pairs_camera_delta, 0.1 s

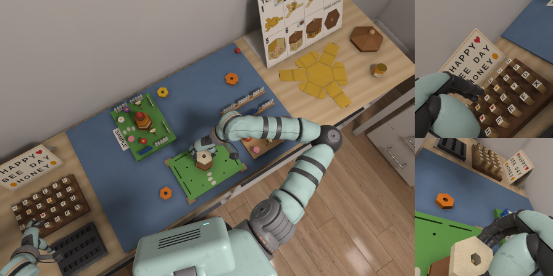R -14 61 1007, 2 48 88, -100 2 1, 47, tips 12 7 105, 20 67 105, 5 67 105. L -491 302 876, 0 33 95, 53 80 -28, 81, tips 13 10 103, 18 -89 104, 3 -89 105. Base. Camera 1098, 0 -32 -95

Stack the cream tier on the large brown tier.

R: position x=+0 y=+7 z=+20 rotation rx=+0.3 ry=+0.0 rz=+0.0 grip=-15 thumb thumb_x=+1 thumb_y=+15 thumb_z=-1 index index_x=-1 index_y=-7 index_z=-1 middle middle_x=+0 middle_y=-7 middle_z=-2 | L: position x=+0 y=+0 z=+0 | base forward=+0 left=+0 turn_left=+0.0
